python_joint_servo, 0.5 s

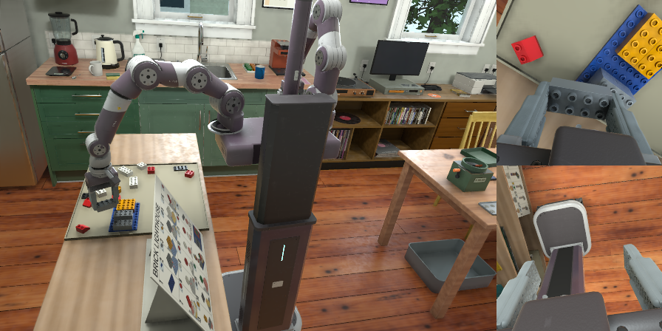R joints -4 -4 21 130 0 33 4, 303 -172 303, 0 0 -100, 0 -100 0, 94. L joints 103 53 17 81 0 28 -82, -40 630 105, 0 1 -100, 36 -93 -1, 62. Torso joints 869. Base. Camera -1125 496 866, 82 -28 -50, -28 -96 8
right.servo_j([-0.064, -0.075, 0.359, 2.275, 0.000, 0.584, 0.063])
right.gripper.move(0.094)
left.servo_j([1.795, 0.929, 0.291, 1.420, 0.002, 0.491, -1.433])
left.gripper.move(0.062)
torso.move(0.869)
base.move(0.000, 0.000, 0.000)

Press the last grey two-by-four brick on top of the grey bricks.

right.servo_j([-0.064, -0.097, 0.402, 2.251, 0.001, 0.587, 0.063])
left.servo_j([1.882, 0.895, 0.276, 1.599, 0.012, 0.361, -1.904])
left.gripper.move(0.053)
torso.move(0.871)
